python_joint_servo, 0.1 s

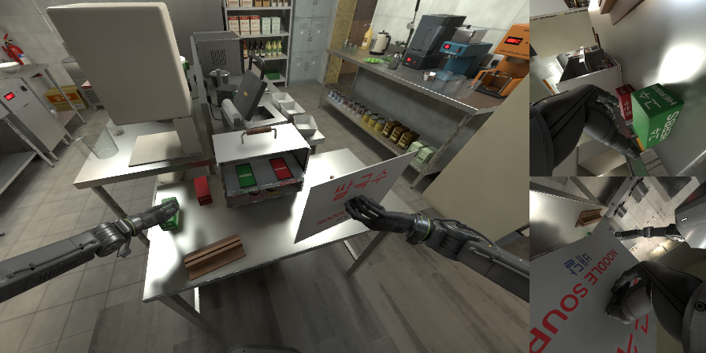R joints 9 76 -34 108 1 44 -30, 469 -236 259, 87 49 2, -50 87 0, 34, tips 12 19 104, 18 51 104, 3 82 106, -11 58 102, -23 60 92. L joints 23 74 -60 91 44 11 -46, 530 398 89, 82 26 -51, -30 95 0, 78, tips 12 6 105, 18 -85 106, 3 -85 106, -11 -85 102, -24 -85 88. Torso joints 757. Base. Camera 135 4 670, 72 4 -70, 5 -100 0
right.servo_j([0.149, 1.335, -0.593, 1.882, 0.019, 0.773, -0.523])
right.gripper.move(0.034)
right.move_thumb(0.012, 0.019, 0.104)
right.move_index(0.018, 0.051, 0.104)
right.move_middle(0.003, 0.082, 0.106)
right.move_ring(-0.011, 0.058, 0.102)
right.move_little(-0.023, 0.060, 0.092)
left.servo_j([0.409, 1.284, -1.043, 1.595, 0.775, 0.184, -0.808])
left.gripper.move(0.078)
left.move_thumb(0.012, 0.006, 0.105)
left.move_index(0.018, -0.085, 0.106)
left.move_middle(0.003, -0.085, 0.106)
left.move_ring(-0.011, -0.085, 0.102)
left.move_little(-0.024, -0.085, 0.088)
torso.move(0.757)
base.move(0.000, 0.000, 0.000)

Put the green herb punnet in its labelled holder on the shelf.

right.servo_j([0.144, 1.368, -0.572, 1.756, 0.043, 0.913, -0.510])
right.gripper.move(0.019)
right.move_thumb(0.016, 0.053, 0.090)
right.move_index(0.017, 0.051, 0.103)
right.move_middle(0.005, 0.046, 0.097)
left.servo_j([0.408, 1.284, -1.042, 1.596, 0.776, 0.183, -0.809])
left.move_middle(0.003, -0.085, 0.105)
left.move_little(-0.024, -0.085, 0.087)
